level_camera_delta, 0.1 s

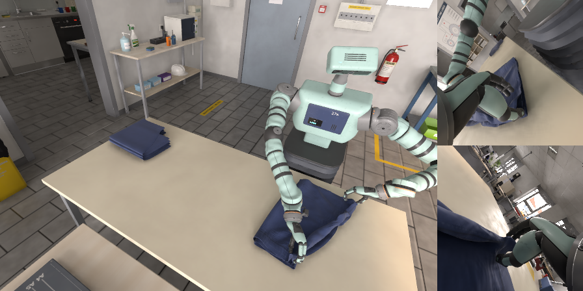R 309 774 401, -16 88 -45, 12 -43 -89, 39, tips 13 13 104, 18 65 105, 3 65 105. L 650 780 668, -18 98 8, 91 20 -36, 38, tips 13 -14 104, 18 -65 105, 4 -65 106. Base. Camera 811, 3 60 80, 100 -5 0

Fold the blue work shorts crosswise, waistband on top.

R504477502502499493505t500497500i500503500m500502500 L504480488495506491499t500499500i500501500m500500500 B500500500
